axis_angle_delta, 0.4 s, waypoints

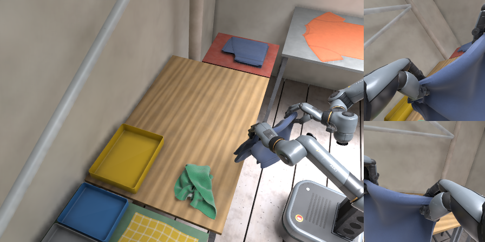R 436 164 295, 63 20 -75, 74 -44 50, 3, tips 16 39 122, 24 57 125, 6 58 125, -13 52 122. L 529 320 298, 40 -31 -86, -74 44 -50, 2, tips 14 -32 124, 24 -50 125, 6 -52 126, -12 -46 120. Base. Camera 435 1122 1234, 33 -57 -75, -87 -49 0

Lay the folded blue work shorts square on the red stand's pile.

right position: 0.1 -0.1 0.0; rotation: 0.89 0.24 0.38 0.1; gripper: 0.0; thumb: 0.6 3.4 -1.8; index: -0.2 -2.3 -1.1; middle: 0.0 -1.3 -0.6; ring: 0.0 -0.1 0.0
left position: 0.1 -0.2 0.1; rotation: 0.88 0.46 -0.12 0.2; gripper: 0.0; thumb: 0.9 -4.4 -2.2; index: -0.2 2.4 -1.3; middle: 0.0 1.2 -0.8; ring: 0.1 0.4 -0.2
base: 6.0 -0.6 -11.5
